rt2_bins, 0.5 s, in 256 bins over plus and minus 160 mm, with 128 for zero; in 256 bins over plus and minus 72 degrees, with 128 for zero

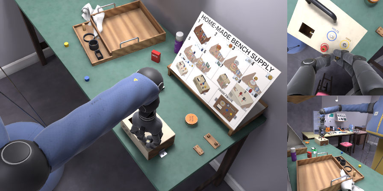R 742 -443 100, -1 0 -100, 81 -59 0, 0, tips 0 -11 176, 15 3 175, -15 14 179. Base. Camera 608 -994 1159, 13 58 -80, 98 -22 0

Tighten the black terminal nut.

0 129 130 135 128 128 128 222 128 103 137 128 150 135 128 150 134 128 128 128
